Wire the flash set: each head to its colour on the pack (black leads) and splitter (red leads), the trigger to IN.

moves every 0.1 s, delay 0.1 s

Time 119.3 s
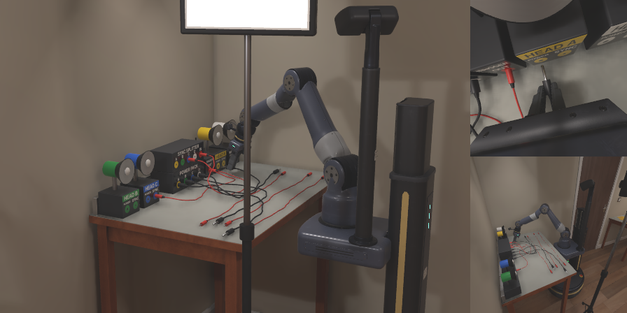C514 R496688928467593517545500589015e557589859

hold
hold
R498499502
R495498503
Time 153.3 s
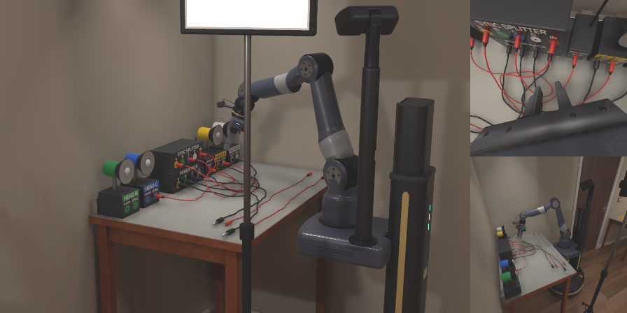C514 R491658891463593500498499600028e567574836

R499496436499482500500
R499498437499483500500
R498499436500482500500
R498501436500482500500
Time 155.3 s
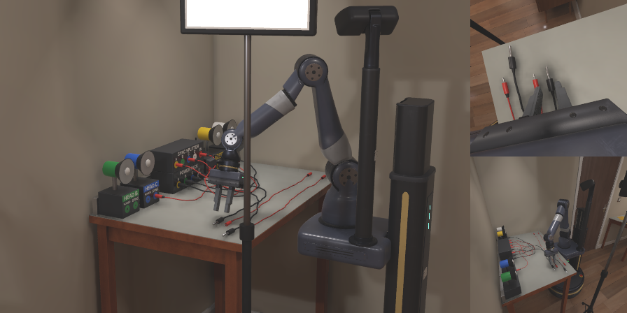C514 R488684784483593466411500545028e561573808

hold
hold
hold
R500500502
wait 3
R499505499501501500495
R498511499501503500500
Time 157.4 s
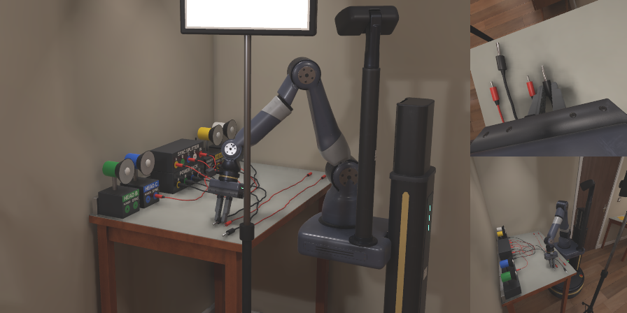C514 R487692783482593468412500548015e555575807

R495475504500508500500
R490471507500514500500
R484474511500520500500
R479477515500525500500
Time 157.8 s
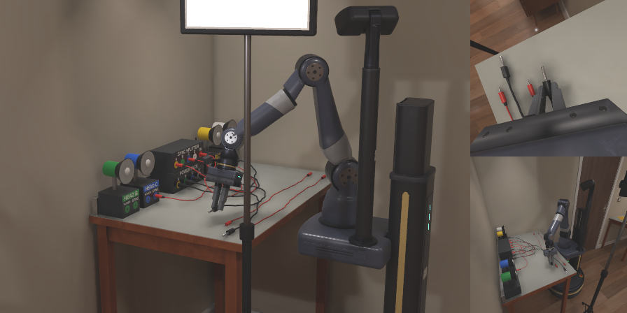C514 R484681786477593471421500561015e561572808

R476483517500527500500
R473488519500528501500
R472492520500528501500
R472495520500528501500
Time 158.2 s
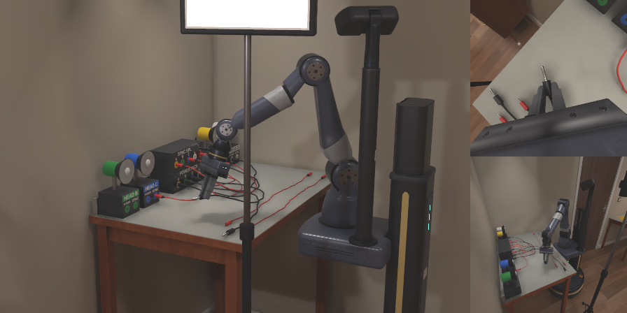C514 R472675794467593483452499588015e562572808

R473498520499528500500
R473499521499528500500
R473501522500529500500
R474502521500528501500
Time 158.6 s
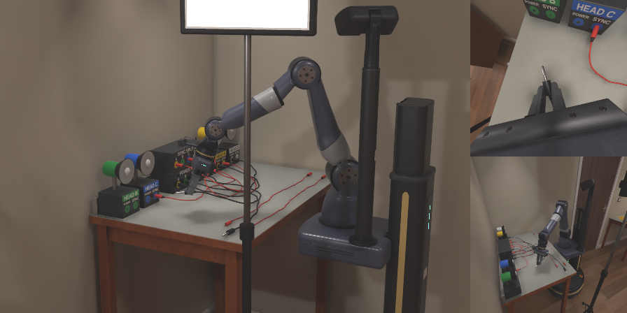C514 R460674803463593497493500600015e555575808

R474504520500528501500
R475506520500527500500
R477511517500522500500
R479516515500517501500
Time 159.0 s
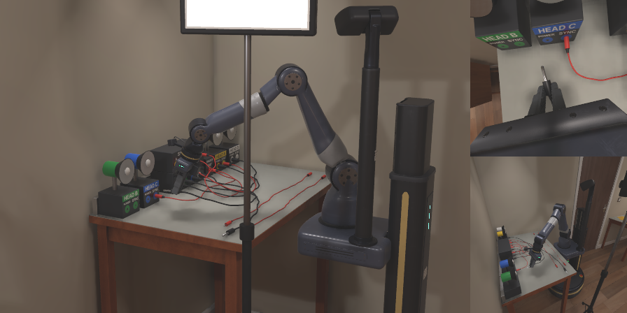C514 R448677811465593513534500594015e545580808

R482521512500510501500
R484523510
R486516508
R487507507
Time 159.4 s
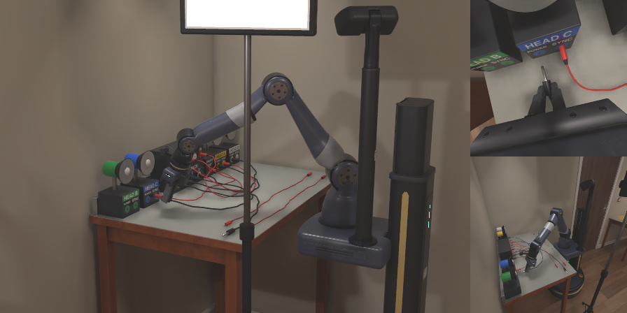C514 R440686816467593517545500589015e534587808

R493502505
hold
hold
R501498500
hold
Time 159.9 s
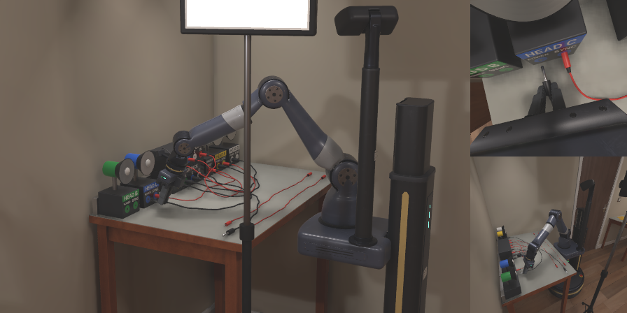C514 R437688818466593517545500589015e531590809

R497499502
R494500505
R493500506
R494499504
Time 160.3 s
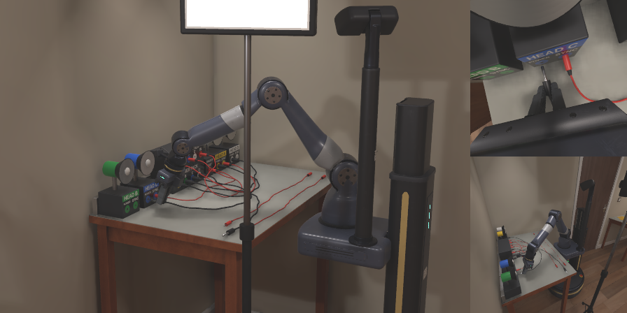C514 R436688819466593517545500589015e530591809

R493498504
R491498505
R490499506
R490499506
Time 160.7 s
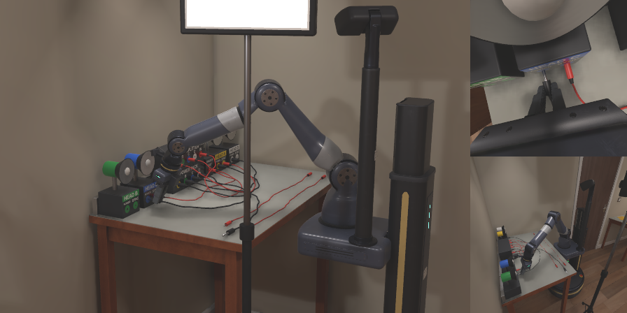C514 R432688821467593517545500589015e527594810

R490499506
R488499507
R485499508
R486499508
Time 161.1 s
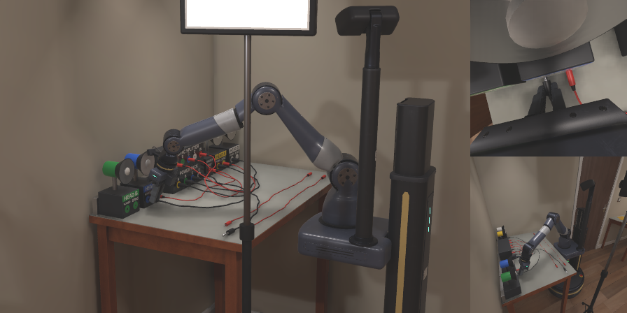C514 R429687822468593517545500589015e525596811

R490499506
R491499506
R496499503
R501499500
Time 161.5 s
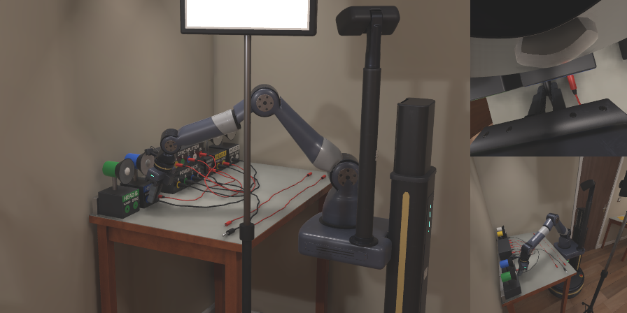C514 R428687823469594516545500589015e523598811

R502499500
R502499500
hold
hold
R502499501501500501510
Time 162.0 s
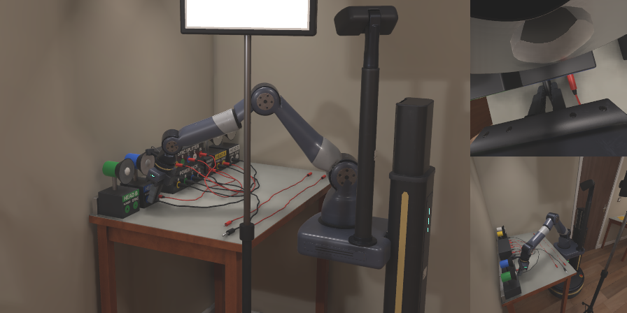C514 R428688823467593517545500589015e524596811

R502499501501500501507
hold
hold
R502495499500500500507
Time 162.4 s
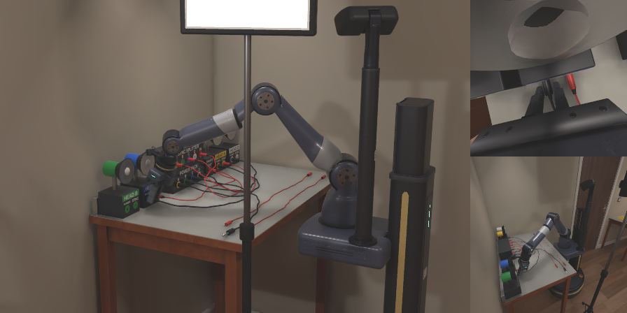C514 R428688823467593518545499589022e525596811

R504487496
R511480491500498500500
R520478484500496500500
R527481477500492500500
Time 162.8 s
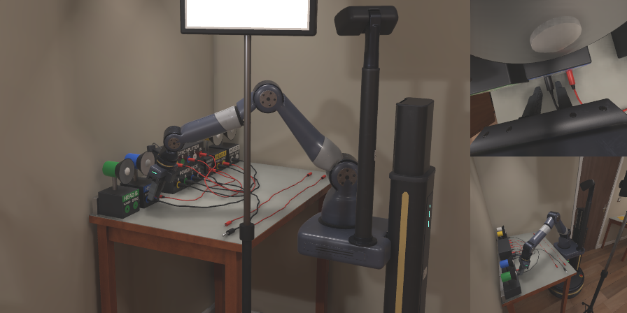C514 R430684821467593518545499589029e528593810

R531485471500486500500
R534488469499480500500
R535491468499475500500
R535494468500474500500
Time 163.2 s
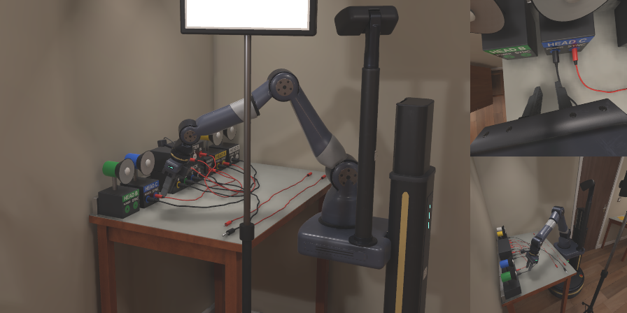C514 R443676808463593510525500597029e540583807

R536496466500474500500
R535498467500474499500
R535499468500474499500
R535499468500474500500
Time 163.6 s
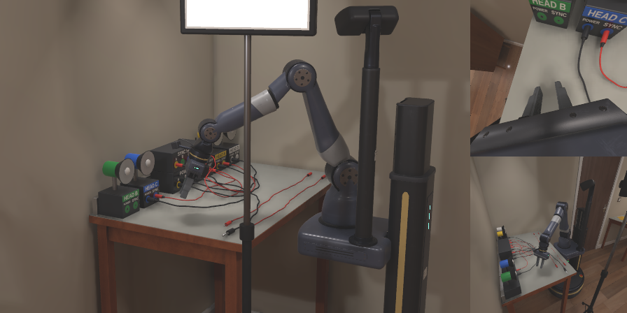C514 R458675794463593495485499599029e552576806

R536500467500474500500
R536501468499474499500
R536502468499474499500
R536503468500474500500
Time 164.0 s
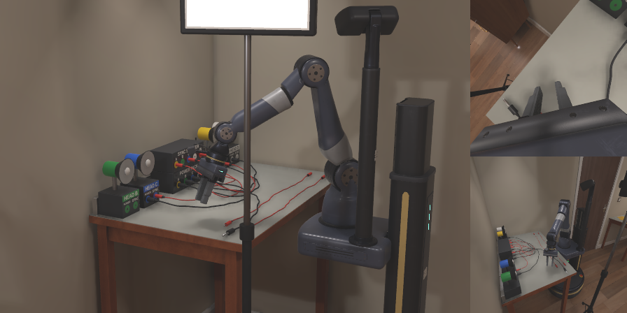C514 R474675779468593481448500585029e562572804

R537505468500474500500
R536508469500477499500
R532512473500482499500
R524514479499488500500
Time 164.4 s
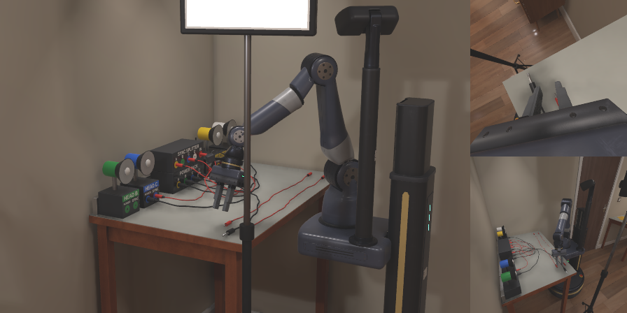C514 R489677765477593471420500560029e567571803

R515516487499494500500
R508513494
R503505499
hold
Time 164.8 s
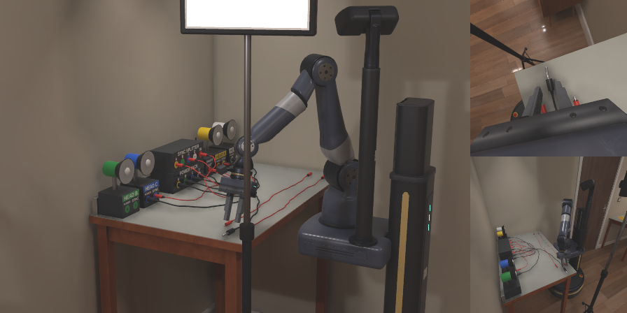C514 R497684758481593468414500551029e566572800

hold
R499506501500502500495
R497512500500504500500
R498515500500504500500
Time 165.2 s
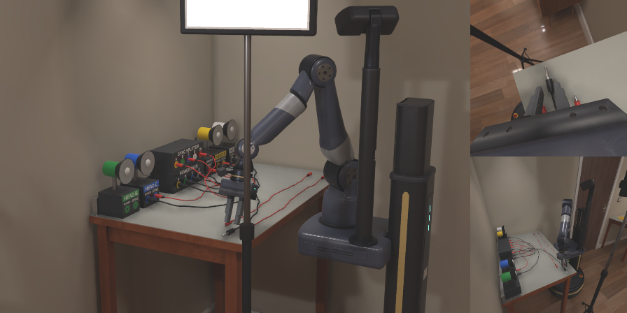C514 R496686758481593468415500552024e565572800

R499514501
R500512501500501500500
R501508501
R501504501
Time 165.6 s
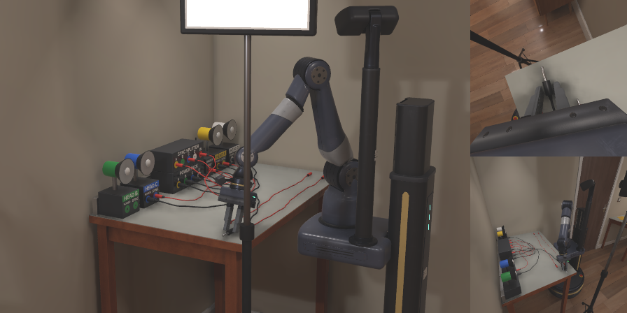C514 R496692758480593469417500555024e560574798

R501501501500500500477
hold
hold
hold
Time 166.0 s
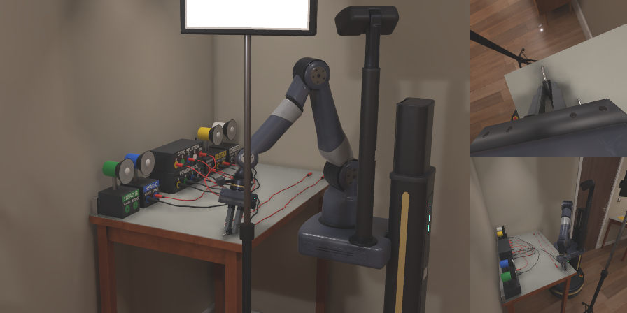C514 R496692758480593469417500555015e560574797

R500499501
R499492501
R497483502500502501500
R491474505500507501500
R483469508500513500500
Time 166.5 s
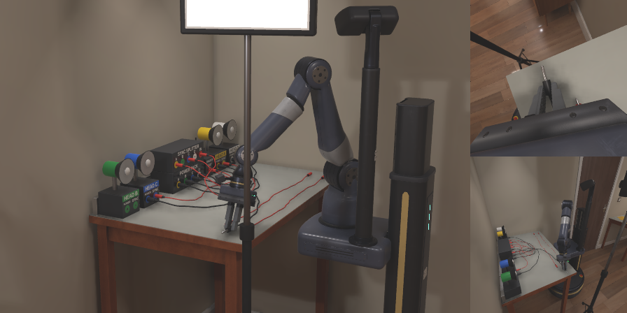C514 R495689758479593469417500556014e562573798

R473472512500519500500
R466477515499524500500
R462484517499526500500
R461489518500526500500
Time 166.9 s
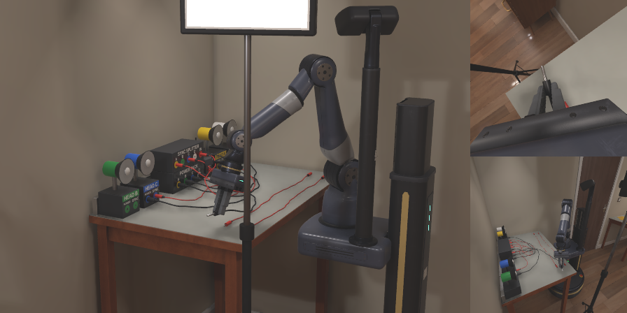C514 R484677763472593476436500576015e565572801

R459493519500527501500
R459496519500527501500
R460498519500527500500
R461499520500527500500
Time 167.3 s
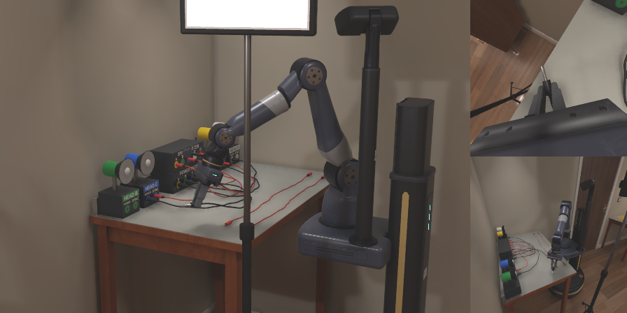C514 R466674771464593489471500596015e556575799

R461500520500527500500
R461501519500527501500
R461503519500527501500
R462505519500525500500
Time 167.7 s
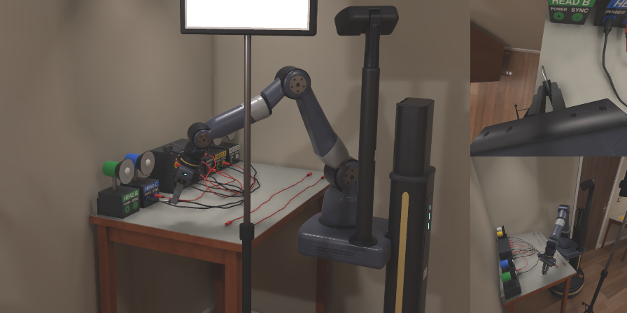C514 R448675779463593504512500599015e544582797

R464510518500521500500
R467515516500516501500
R474521513500509501500
R480525510
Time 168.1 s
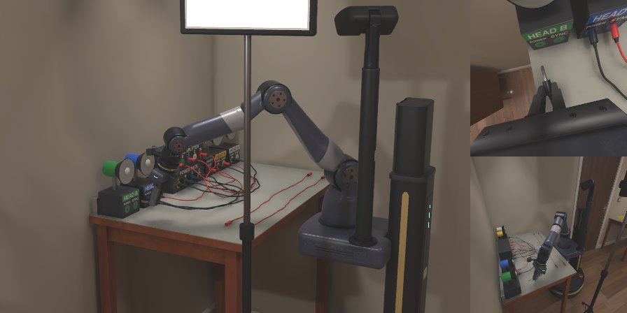C514 R432679787467593516543500590015e529594796

R484519509
R487508508
R493501504
hold
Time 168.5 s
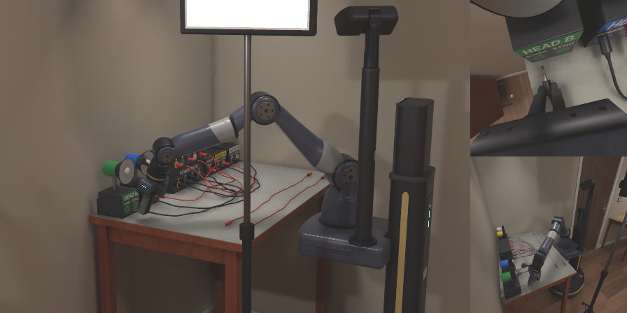C514 R424687791467593517545500589015e521602796

R501499500
hold
R500499501
R497499503
R494500504
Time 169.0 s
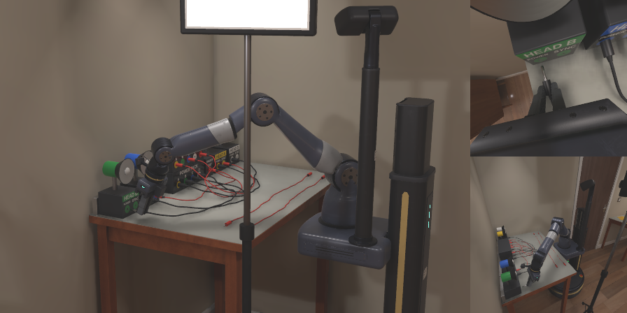C514 R423688791467593517545500589015e521602796

R493500505
R493498505
R493498505
R491499506
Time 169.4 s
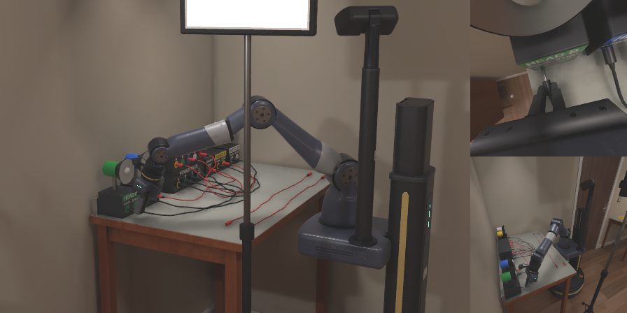C514 R421688793467593517545500589015e519605797

R491499506
R490499506
R489500507
R487500508
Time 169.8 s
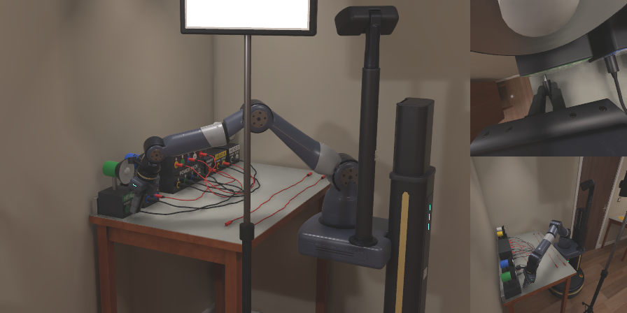C514 R417688795468593517545500589015e516608798

R485500509
R485500509
R489500508
R491500507
